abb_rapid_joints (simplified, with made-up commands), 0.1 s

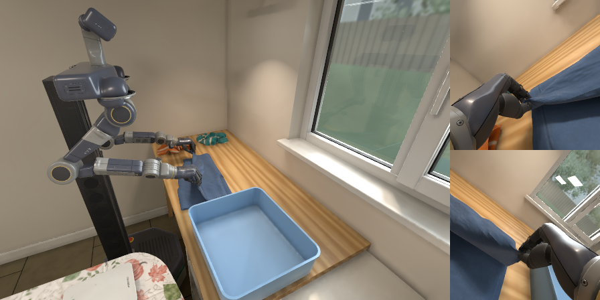R joints -2 -45 15 122 48 -18 -40, 340 -248 938, 45 1 -89, 89 1 45, 0, tips 16 36 125, 20 51 126, 4 49 125, -12 47 122, -28 49 109. L joints 1 -22 -6 102 -18 -16 18, 443 172 876, 45 0 -89, -89 0 -45, 1, tips 16 -37 124, 22 -54 126, 4 -53 126, -13 -47 122, -28 -49 109. Torso joints 693. Base. Camera 121 -1059 1542, 37 81 -46, 91 -42 0
T_ROB_R: MoveAbsJ [-2.1,-45.4,15.0,121.8,47.7,-17.6,-40.5], v10, fine, tool0;
T_ROB_R: g_MoveTo 0.0;
T_ROB_R: Set_thumb [15.9,36.4,124.7];
T_ROB_R: Set_index [20.3,50.9,125.8];
T_ROB_R: Set_middle [4.4,48.8,125.4];
T_ROB_R: Set_ring [-12.4,46.9,122.0];
T_ROB_R: Set_little [-28.0,48.9,109.1];
T_ROB_L: MoveAbsJ [0.8,-21.9,-5.7,101.6,-18.3,-16.4,17.6], v10, fine, tool0;
T_ROB_L: g_MoveTo 0.8;
T_ROB_L: Set_thumb [15.8,-37.4,124.4];
T_ROB_L: Set_index [22.1,-53.6,126.5];
T_ROB_L: Set_middle [4.0,-52.8,126.2];
T_ROB_L: Set_ring [-12.6,-46.9,121.7];
T_ROB_L: Set_little [-27.6,-49.1,109.4];
Set_torso [693.0];
Set_base [0.0,0.0,0.0];

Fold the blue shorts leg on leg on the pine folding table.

T_ROB_R: MoveAbsJ [-20.2,-53.0,15.7,114.6,58.9,5.2,-42.9], v800, fine, tool0;
T_ROB_R: Set_thumb [18.8,67.1,110.1];
T_ROB_R: Set_index [19.3,31.8,117.4];
T_ROB_R: Set_middle [5.1,40.6,120.4];
T_ROB_R: Set_ring [-12.4,46.8,122.0];
T_ROB_R: Set_little [-27.9,48.8,109.1];
T_ROB_L: MoveAbsJ [6.3,-24.3,-8.5,98.4,-22.5,-7.4,19.5], v300, fine, tool0;
T_ROB_L: g_MoveTo 0.0;
T_ROB_L: Set_thumb [18.8,-67.6,110.6];
T_ROB_L: Set_index [19.3,-34.3,118.0];
T_ROB_L: Set_middle [4.6,-42.7,120.7];
T_ROB_L: Set_ring [-12.5,-47.1,121.2];
T_ROB_L: Set_little [-27.0,-49.3,109.3];
